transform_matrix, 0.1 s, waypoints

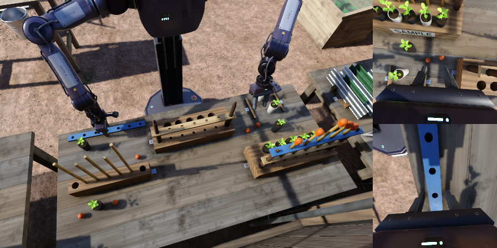R 340 -444 754, 1 0 -100, 100 -3 1, 52. L 490 328 920, 34 0 -94, 0 -100 0, 41. Base. Camera 943 -172 1780, -46 13 -88, 26 97 1
right matrix: 0.034 0.999 0.006 0.340 0.999 -0.034 0.000 -0.444 0.000 0.006 -1.000 0.754; gripper: 0.052
left matrix: 0.939 0.005 0.343 0.490 0.005 -1.000 0.001 0.328 0.343 0.001 -0.939 0.920; gripper: 0.041
base: 0.000 0.000 0.000

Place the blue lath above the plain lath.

right matrix: 0.032 0.999 0.000 0.340 0.999 -0.032 0.002 -0.444 0.001 -0.001 -1.000 0.753; gripper: 0.012
left matrix: 0.939 0.006 0.344 0.490 0.006 -1.000 0.002 0.328 0.344 0.000 -0.939 0.921
